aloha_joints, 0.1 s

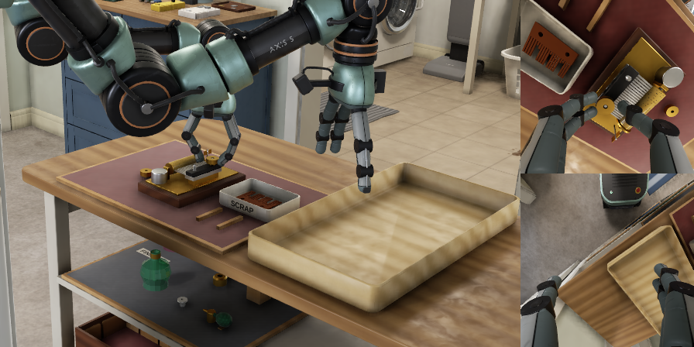R joints 30 -10 87 -10 -117 -89, 564 -184 257, 0 1 -100, 0 100 1, 126, tips 0 -75 146, 12 74 147, -12 74 147. L joints 11 14 80 14 -90 -24, 486 328 80, 0 0 -100, -93 37 0, 28, tips 0 23 146, 12 -22 147, -12 -22 147. Torso joints 889. Base. Camera 124 -1253 693, 26 89 -37, 96 -27 4
[0.188, 0.246, 1.395, 0.246, -1.579, -0.418, 0.22, 0.000, 0.023, 0.146, 0.012, -0.022, 0.147, -0.012, -0.022, 0.147, 0.525, -0.175, 1.517, -0.173, -2.034, -1.557, 1.00, 0.000, -0.075, 0.146, 0.012, 0.074, 0.147, -0.012, 0.074, 0.147, 0.889, 0.000, 0.000, 0.000]

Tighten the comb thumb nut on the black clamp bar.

[0.189, 0.244, 1.397, 0.246, -1.581, 0.059, 0.22, 0.000, 0.023, 0.146, 0.012, -0.021, 0.147, -0.012, -0.021, 0.147, 0.526, -0.175, 1.517, -0.173, -2.034, -1.557, 1.00, 0.000, -0.075, 0.146, 0.012, 0.074, 0.147, -0.012, 0.074, 0.147, 0.889, 0.000, 0.000, 0.000]
